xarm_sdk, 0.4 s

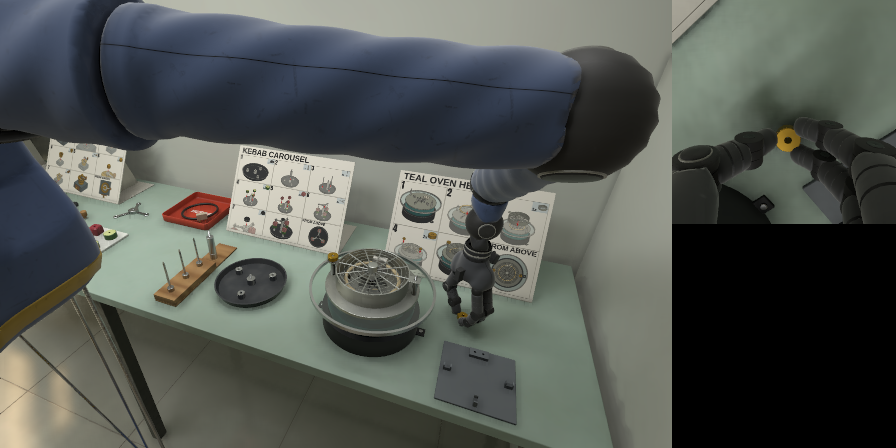R 608 -739 36, 0 0 -100, -64 -77 0, 14, tips 0 -18 176, 15 19 178, -15 18 177. Base. Camera -155 -699 725, 79 31 -53, 37 -93 0
arm.set_servo_cartesian([607.8, -738.9, 36.2, 179.9, 0.2, -39.8])
arm.set_gripper_position(78)
arm.move_thumb(0.0, -18.1, 176.1)
arm.move_index(15.2, 19.1, 177.7)
arm.move_middle(-15.2, 17.8, 177.5)
base.move(0.0, 0.0, 0.0)

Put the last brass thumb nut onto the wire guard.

arm.set_servo_cartesian([607.5, -738.7, 118.5, 180.1, 0.3, -28.0])
arm.set_gripper_position(0)
arm.move_thumb(0.0, -8.1, 172.1)
arm.move_index(15.2, 11.5, 175.1)
arm.move_middle(-15.2, 10.0, 175.0)
